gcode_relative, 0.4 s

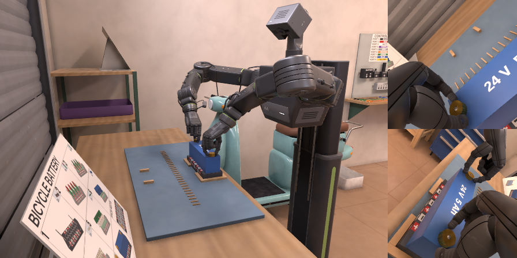R 438 -90 112, 0 0 -100, 4 100 0, 18, tips 13 18 104, 13 60 105, 6 36 60, -8 34 53, -18 34 48. L 438 89 112, 0 0 -100, -100 4 0, 11, tips 13 -23 105, 13 -57 105, 5 -36 62, -8 -34 55, -17 -33 50. Base. Camera 791 997 461, -29 -92 -26, -95 30 -1

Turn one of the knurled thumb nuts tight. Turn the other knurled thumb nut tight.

T1 G91 G1 X0.0 Y0.0 Z0.0 A0.0 B0.0 C0.0 S18.6
T1 M100 (index) -0.8 1.4 -0.3
T2 G91 G1 X0.0 Y0.4 Z-1.0 A0.0 B0.1 C1.1 S6.9
T2 M100 (thumb) 0.1 -1.8 -0.6
T2 M100 (index) 0.1 0.7 0.2
